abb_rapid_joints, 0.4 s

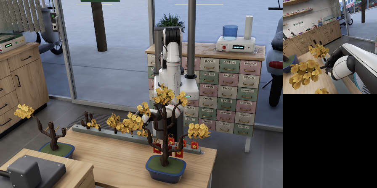R joints -1 44 127 135 -77 77, 413 -247 93, 34 -72 -60, -89 -45 3, 5, tips 21 52 176, 33 76 178, 9 82 178, -14 61 79, -31 60 72. Torso joints 574. Base. Camera 1921 -73 1033, -90 -6 -43, -4 100 -6
MoveAbsJ [-1.3,44.3,126.7,134.7,-77.4,76.8], vmax, fine, tool0;
g_MoveTo 5.1;
Set_thumb [21.5,52.1,175.8];
Set_index [33.4,75.5,177.7];
Set_middle [8.8,81.5,178.4];
Set_ring [-14.4,61.0,79.1];
Set_little [-31.2,59.7,71.9];
Set_torso [574.4];
Set_base [0.0,0.0,0.0];

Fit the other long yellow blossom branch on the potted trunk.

MoveAbsJ [2.2,38.2,133.8,117.0,-74.1,75.5], vmax, fine, tool0;
g_MoveTo 0.0;
Set_thumb [23.9,80.0,164.7];
Set_index [30.3,63.0,172.2];
Set_middle [7.8,65.0,170.4];
Set_ring [-15.0,61.8,78.8];
Set_little [-30.2,59.0,72.2];
Set_base [-0.1,0.0,0.0];
